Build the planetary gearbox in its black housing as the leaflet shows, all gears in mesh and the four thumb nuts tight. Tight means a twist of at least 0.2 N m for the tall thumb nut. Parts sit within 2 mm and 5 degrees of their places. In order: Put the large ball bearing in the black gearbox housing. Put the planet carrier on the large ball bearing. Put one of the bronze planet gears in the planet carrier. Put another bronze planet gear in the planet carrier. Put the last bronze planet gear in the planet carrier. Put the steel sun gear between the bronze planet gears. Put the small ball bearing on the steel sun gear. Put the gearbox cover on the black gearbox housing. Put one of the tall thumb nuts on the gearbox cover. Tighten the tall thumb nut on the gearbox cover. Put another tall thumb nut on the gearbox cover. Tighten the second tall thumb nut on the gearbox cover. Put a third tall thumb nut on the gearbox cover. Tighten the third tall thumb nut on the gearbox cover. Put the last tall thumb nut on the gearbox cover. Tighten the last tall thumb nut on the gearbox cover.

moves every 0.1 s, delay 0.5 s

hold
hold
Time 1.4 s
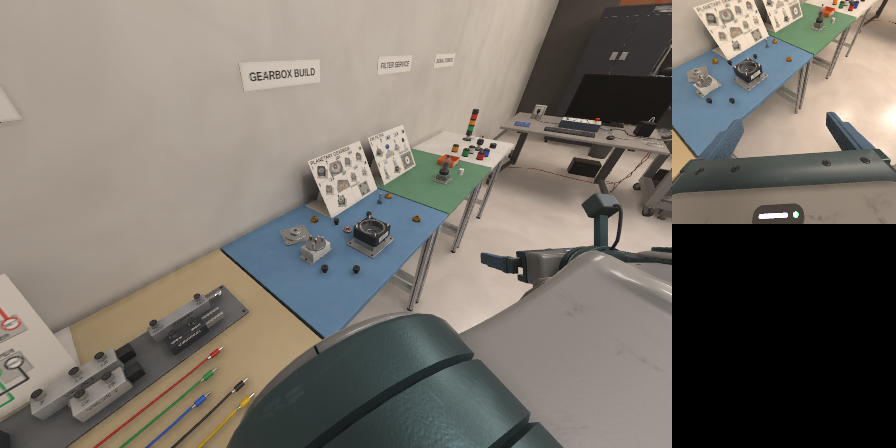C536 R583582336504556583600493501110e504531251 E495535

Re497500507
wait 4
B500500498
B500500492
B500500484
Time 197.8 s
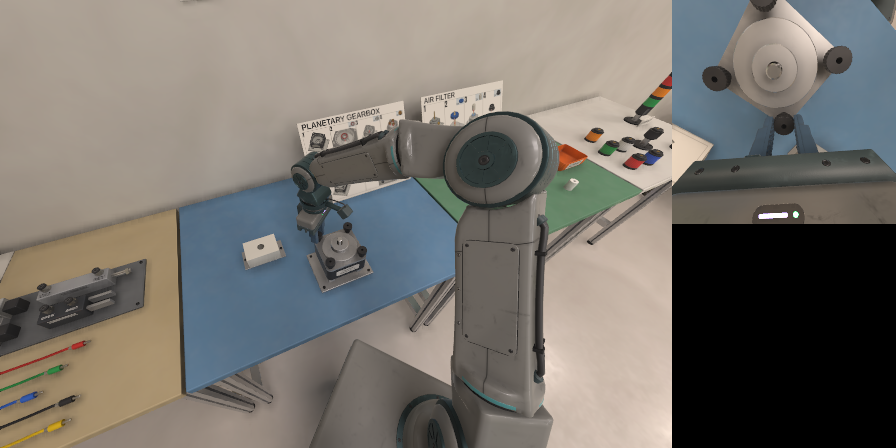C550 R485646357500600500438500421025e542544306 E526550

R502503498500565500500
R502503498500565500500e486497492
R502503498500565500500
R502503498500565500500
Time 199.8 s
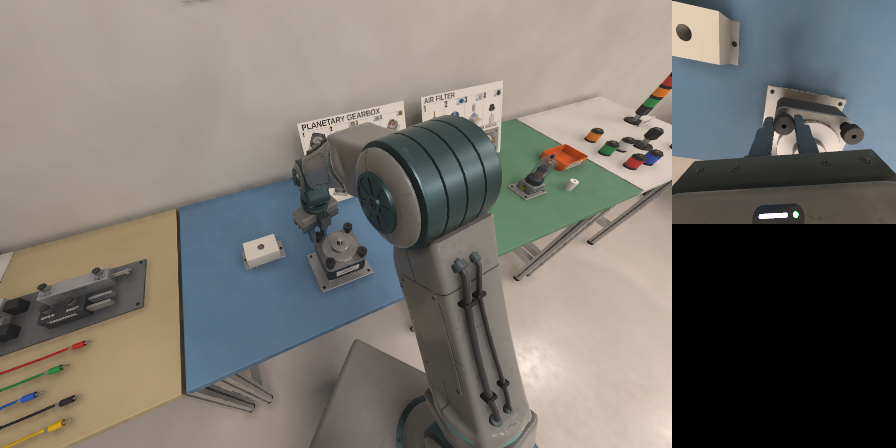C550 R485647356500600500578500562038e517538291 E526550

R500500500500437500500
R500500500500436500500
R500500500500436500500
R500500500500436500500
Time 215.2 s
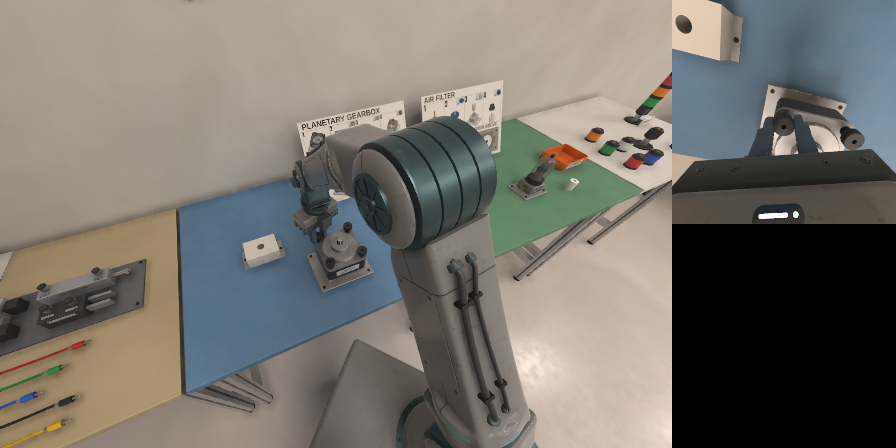C550 R485647356500600500578500562026e516539290 E526550

hold
R500500500500486500500
R500500500500462500500
R501499501500444500500
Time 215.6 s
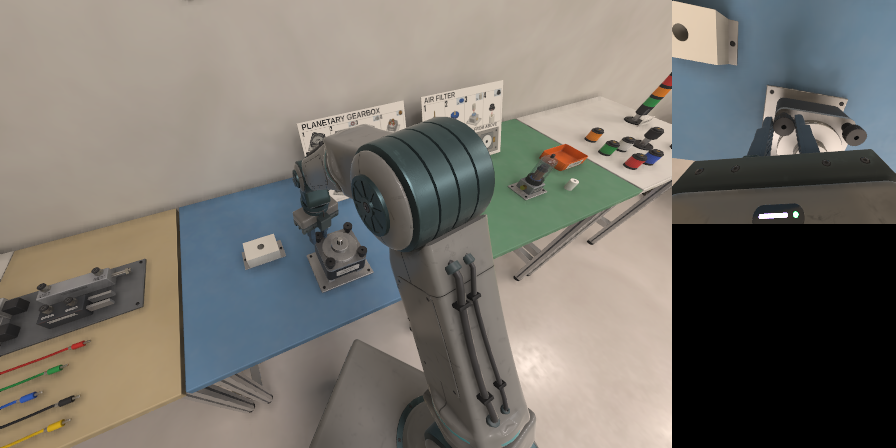C550 R485647356500600500579500561037e516539290 E526550

R500499500500437500500
R500500500500436500500
R500500500500435500500
R500500500500436500500
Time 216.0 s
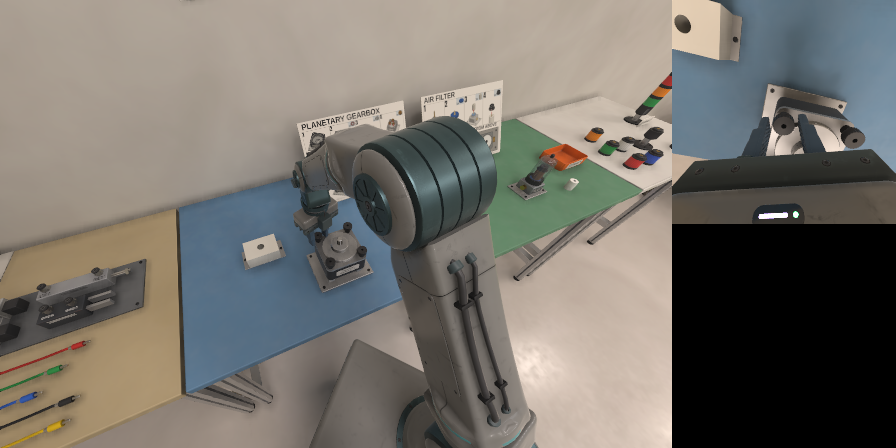C550 R486647356500600500571500571037e516539290 E526550

R500500500499436500500
R500500500499436500500
R500500500500436500500
R501500500500436500500
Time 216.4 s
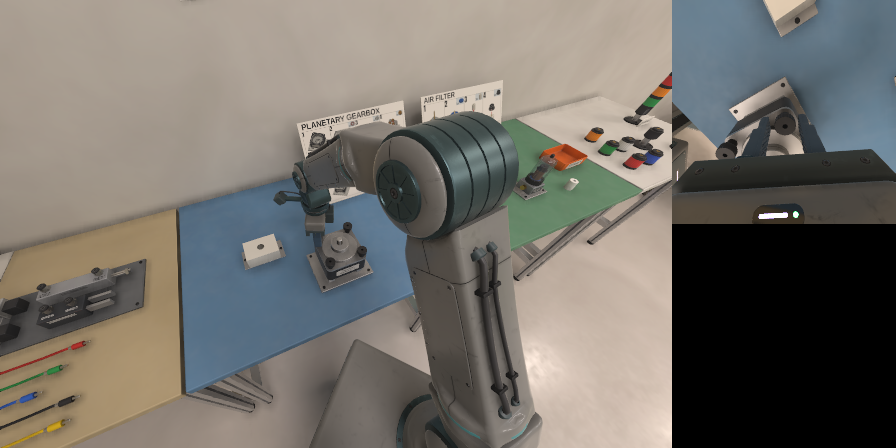C550 R486647356500600500491500600037e522538293 E526550

R500500499500436499500
R500500500500436499500
R500500500499436500500
R501500500499436500500
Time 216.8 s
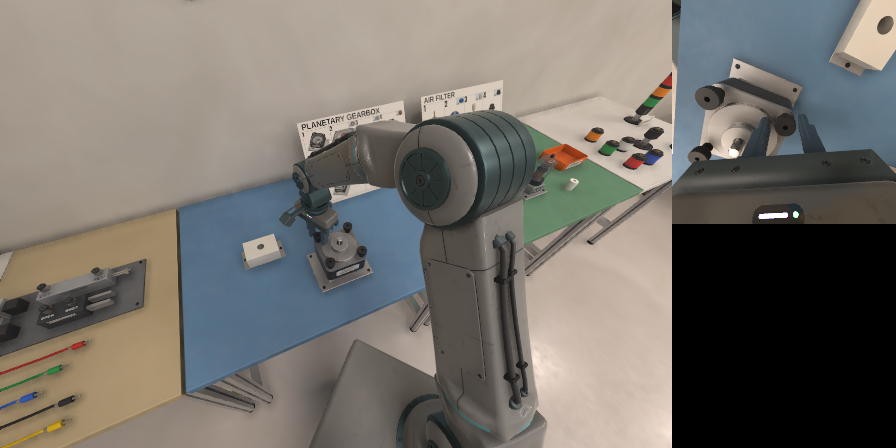C550 R485647356500600500411500545037e529539297 E526550

R500501500500436500500
R500500500500435500500
R500500500500435499500e519510514
R500500501500436499500
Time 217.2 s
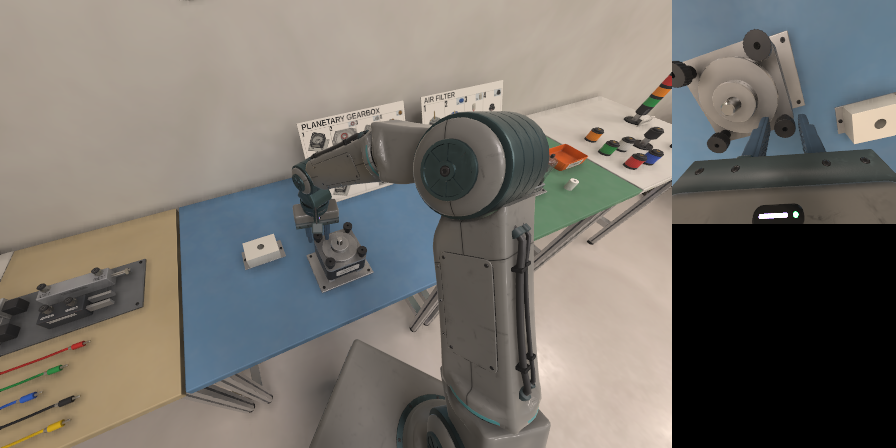C550 R485647356500600500405500469037e533540300 E526550

R500500500500436500500
R500500499499436500500
R500500500499436500500
R500500500500436500500
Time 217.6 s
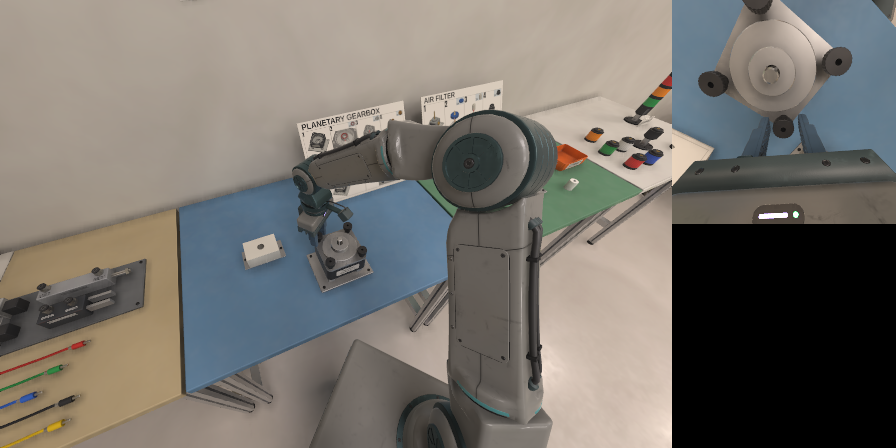C550 R486647356500600500465500406037e540543304 E526550

R500500500500436500500
R500500499500436499500e518518514
R500500500500436499500
R500500501500436500500
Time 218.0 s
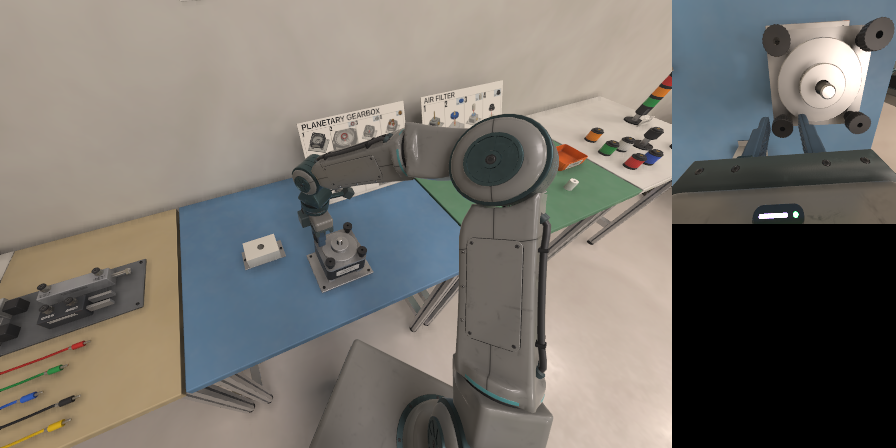C550 R485648356500600500552500414037e548547310 E526550

R500500500499436500500
R500500500500449500500
R500501500500473500500
hold
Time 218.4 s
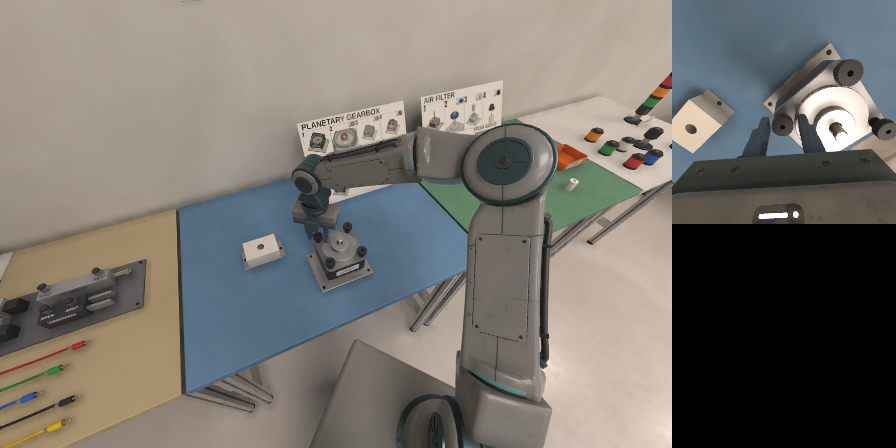C550 R485647356500600500599500487037e555554315 E526550

hold
hold
R500499500500500500463
hold
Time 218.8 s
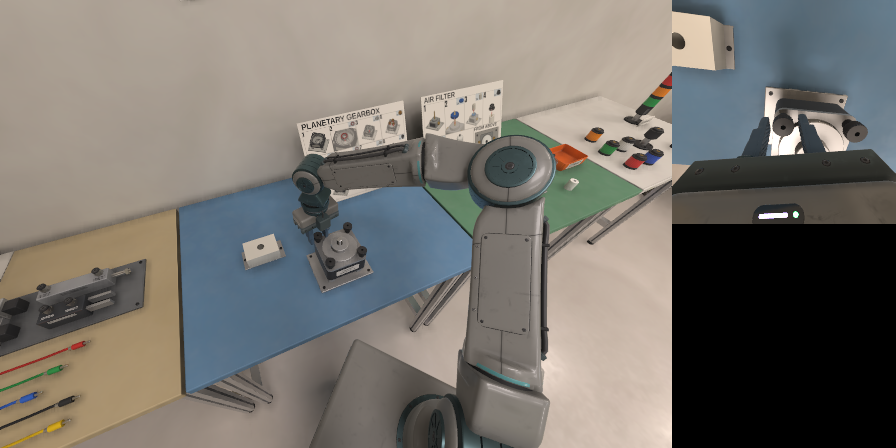C550 R486647356500600500580500560037e560561319 E526550

hold
hold
R500500500500504500500
R500500500500525500500
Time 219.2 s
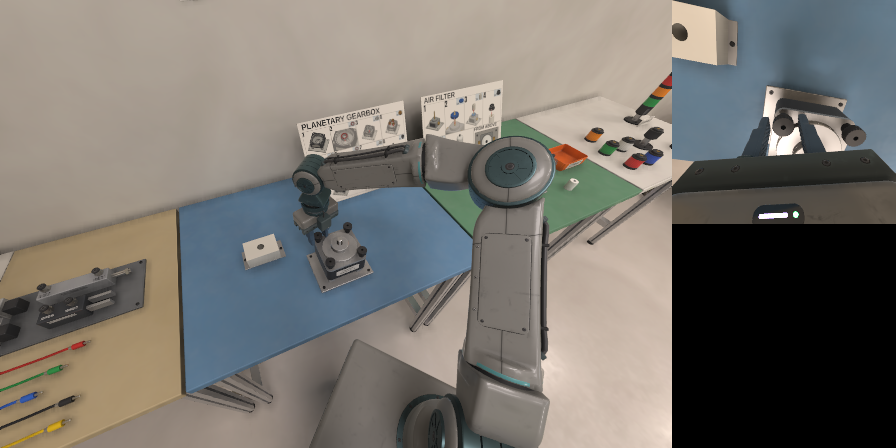C550 R486648356500600500579500562037e561561320 E526550

R501500500500547500500e491487492
R501500500500560500500
R501500500500562500500
R501500500501562500500
R501500500501563500500
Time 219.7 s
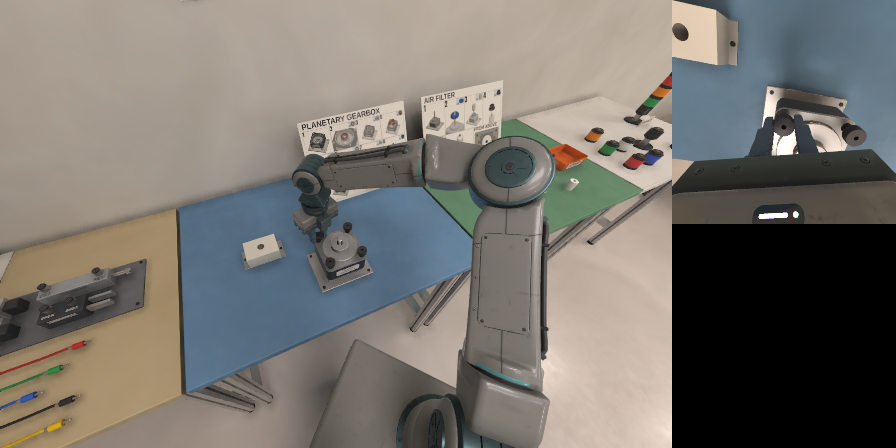C550 R485647356500600500579500561026e561561320 E526550

R502500500501563500500
R502500500500563500500
R502500500500562500500e485488488
R503500500501563500500
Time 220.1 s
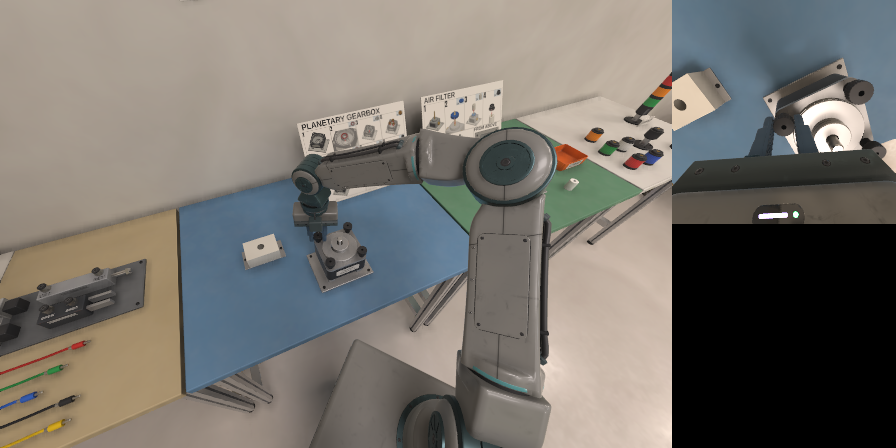C550 R485648356500600500600500492026e556555316 E526550

R503500500501563500500
R503500499500563500500
R503500499500562500500
R503500499500562499500
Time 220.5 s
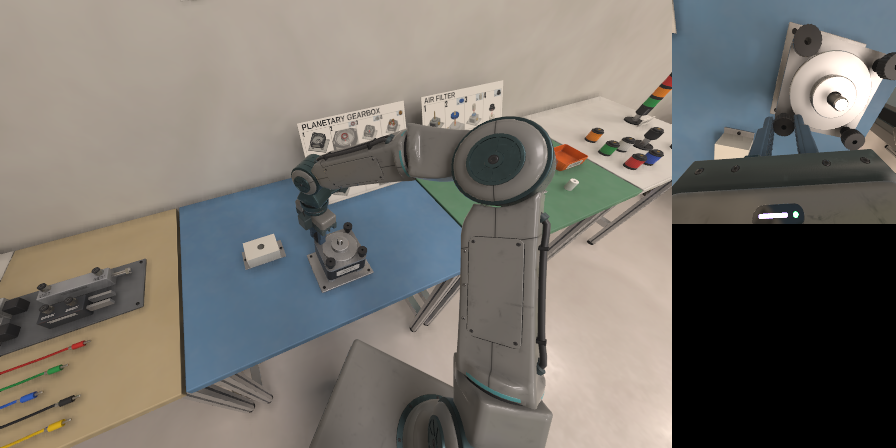C550 R485648356500600500548500412025e547547309 E526550

R503500498500562499500
R503500498500563500500
R503500498500563500500
R503500498500563500500e486495492
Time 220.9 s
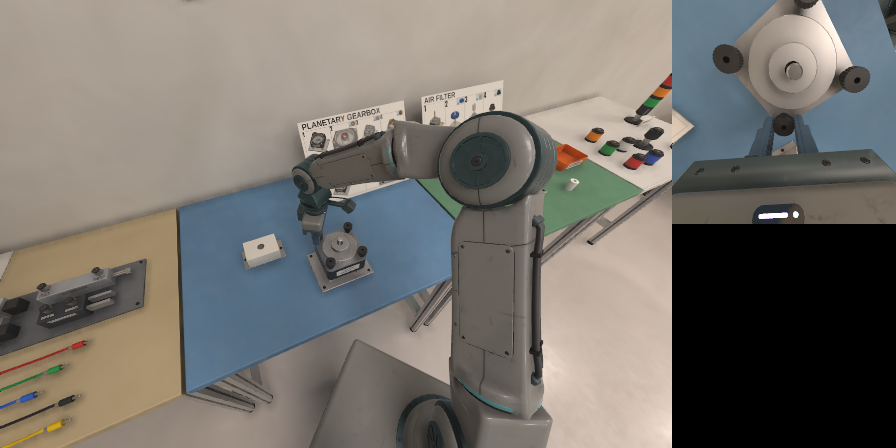C550 R485647357499600500474500403025e542544306 E526550

R503500498499562500500
R502500497499562500500
R502500498500563500500
R502500498500563500500
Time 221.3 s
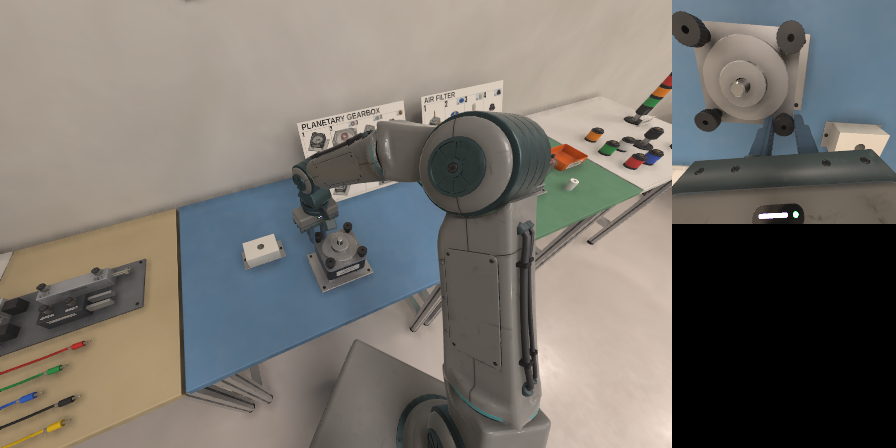C550 R485648357499600500410500457025e535541301 E526550

R502500498500563500500
R502500498500560500500
R502499498500546500500
R501499498500530500500
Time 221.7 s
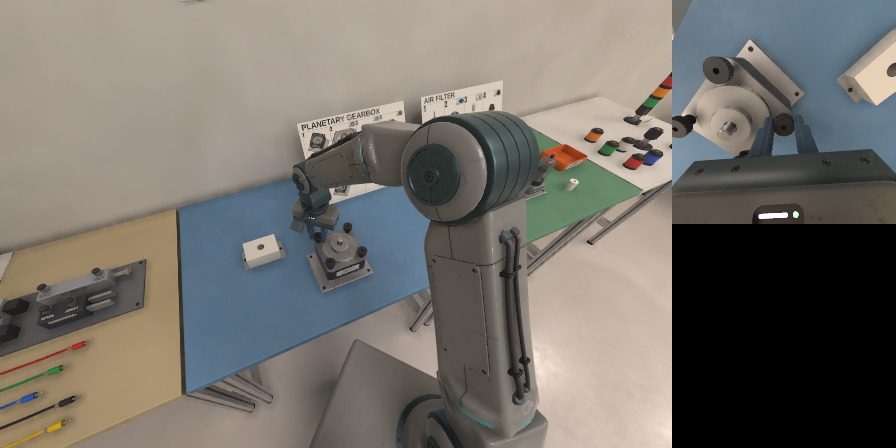C550 R485648357500600500409500541025e529540298 E526550

R501499499500515500500
hold
hold
R501499499500502500512
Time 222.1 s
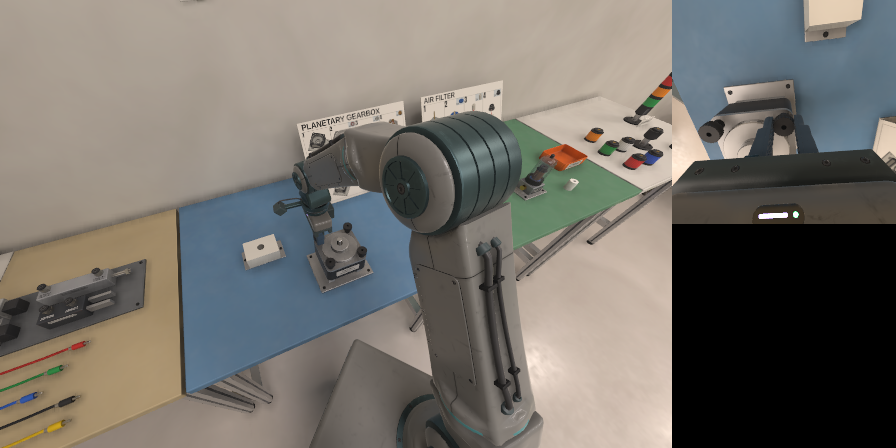C550 R485648357500600500472500596025e523539294 E526550

hold
hold
R500500499
R500499499500500500512
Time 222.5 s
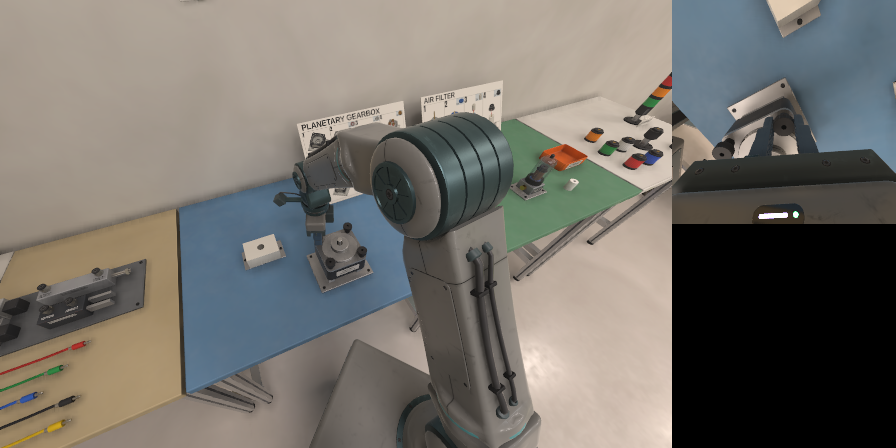C550 R485648357500600500498500600026e521539293 E526550

R500491500
R501480499500500500530
R504466493
R509457484
